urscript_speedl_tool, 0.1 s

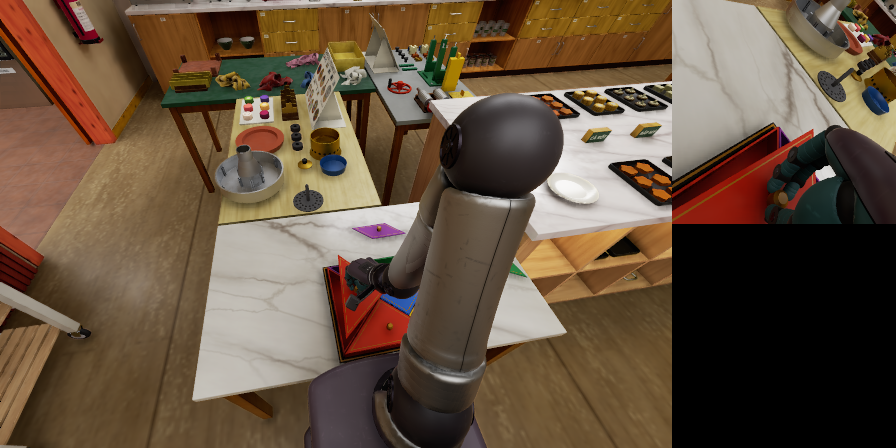R 59 710 365, 0 100 1, -56 0 83, 9, tips 15 34 125, 24 57 125, 6 59 125, -10 43 56, -22 42 51. Base. Camera 825, 0 76 65, 100 0 0

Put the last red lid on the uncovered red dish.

speedl(in_tool([0.006, 0.003, 0.074, 0.00, 0.00, 0.00]), a=5)
rq_move(255)
set_thumb([0.000, 0.000, 0.000])
set_index([0.000, 0.000, 0.000])
set_middle([0.000, 0.000, 0.000])
set_ring([0.000, 0.000, 0.000])
set_little([0.000, 0.000, 0.000])
set_base([0.000, 0.000, 0.00])
